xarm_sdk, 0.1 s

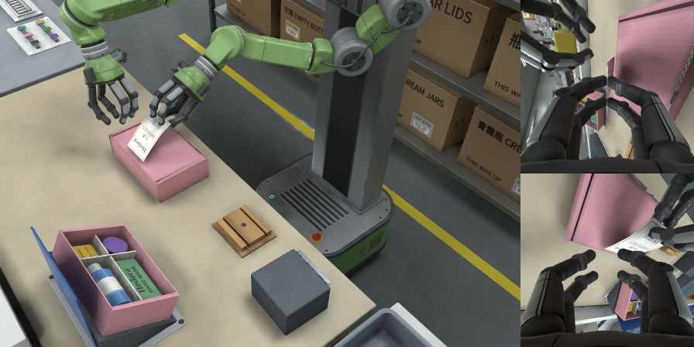R 682 -62 153, 2 37 -93, -50 81 32, 30, tips 18 -23 146, 18 23 146, -18 23 147, -18 -22 146. L 602 -1 144, 87 2 -50, -50 -2 -87, 0, tips 18 6 146, 18 -7 146, -18 -7 146, -18 6 146. Base. Camera 1044 967 977, -43 -56 -70, -79 61 0
right.set_servo_cartesian([682.1, -61.8, 152.9, 161.2, 11.7, -152.2])
right.set_gripper_position(201)
right.move_thumb(18.0, -23.3, 146.2)
right.move_index(18.4, 22.5, 146.1)
right.move_middle(-18.4, 23.1, 146.8)
right.move_ring(-18.4, -22.4, 146.3)
left.set_servo_cartesian([602.0, -1.1, 144.2, -120.0, -0.2, -88.5])
left.set_gripper_position(0)
left.move_thumb(18.1, 5.8, 146.0)
left.move_index(18.4, -7.1, 145.9)
left.move_middle(-18.4, -6.9, 146.4)
left.move_ring(-18.4, 5.9, 145.8)
base.move(0.0, 0.0, 0.0)

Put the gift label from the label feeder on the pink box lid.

right.set_servo_cartesian([682.3, -50.9, 148.9, 161.2, 11.7, -152.2])
right.set_gripper_position(203)
right.move_thumb(18.0, -23.4, 146.2)
right.move_index(18.4, 22.9, 146.2)
right.move_middle(-18.4, 23.3, 146.1)
right.move_ring(-18.4, -22.6, 146.3)
left.set_servo_cartesian([599.3, -1.1, 137.2, -121.1, 0.0, -88.5])
left.move_thumb(18.1, 2.6, 144.5)
left.move_index(18.4, -2.8, 144.0)
left.move_middle(-18.4, -0.7, 143.8)
left.move_ring(-18.4, 0.7, 143.4)
base.move(0.1, 0.0, 0.0)
